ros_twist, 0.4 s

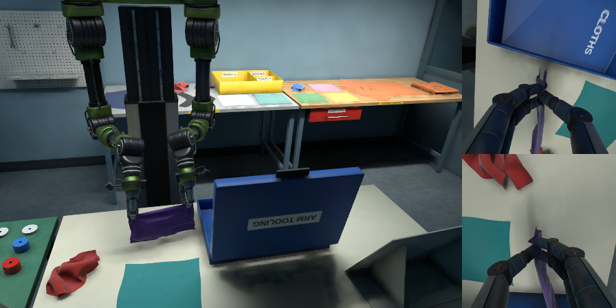R 511 -88 130, 6 -7 -100, -100 -7 -6, 0, tips 0 -6 145, 12 3 146, -12 3 147. L 475 107 130, 0 -1 -100, 98 19 0, 0, tips 0 8 145, 12 -4 146, -12 -1 146. Base. Camera 1541 12 864, -87 21 -44, 22 98 3

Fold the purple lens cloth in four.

right_twist: {linear: {x: 0.068, y: 0.048, z: 0.024}, angular: {x: -0.14, y: -0.16, z: 0.24}}
right_gripper: {position: 0.000}
right_thumb: {thumb_x: 0.000, thumb_y: 0.000, thumb_z: 0.000}
right_index: {index_x: 0.000, index_y: 0.000, index_z: 0.000}
right_middle: {middle_x: 0.000, middle_y: 0.000, middle_z: 0.000}
left_twist: {linear: {x: -0.018, y: 0.016, z: 0.024}, angular: {x: 0.01, y: 0.01, z: 0.43}}
left_gripper: {position: 0.000}
left_thumb: {thumb_x: 0.000, thumb_y: 0.000, thumb_z: 0.000}
left_index: {index_x: 0.000, index_y: 0.000, index_z: 0.000}
left_middle: {middle_x: 0.000, middle_y: 0.000, middle_z: 0.000}
cmd_vel: {linear: {x: 0.000, y: 0.000}, angular: {z: 0.000}}
